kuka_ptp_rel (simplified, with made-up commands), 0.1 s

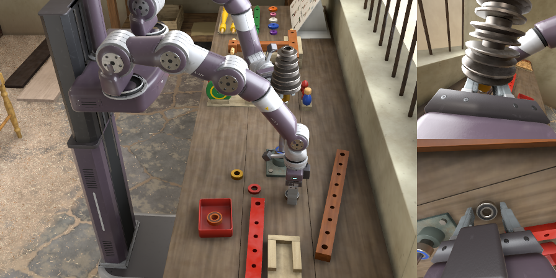R joints 5 86 14 42 0 38 0, 565 -232 817, 0 0 -100, -9 -100 0, 61. L joints -10 45 49 70 -55 -81 -168, 535 -76 1098, 44 -90 0, -90 -44 0, 30. Torso joints 863. Base. Camera 447 -1319 1869, -10 79 -61, 99 9 -5

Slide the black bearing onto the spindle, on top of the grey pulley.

R: PTP_REL {A1 0.01, A2 0.30, A3 -0.13, A4 -0.24, A5 0.00, A6 0.08, A7 -0.01}
L: PTP_REL {A1 0.03, A2 0.04, A3 0.04, A4 -0.01, A5 -0.02, A6 -0.05, A7 -0.05}
L: GRIP(0.4)
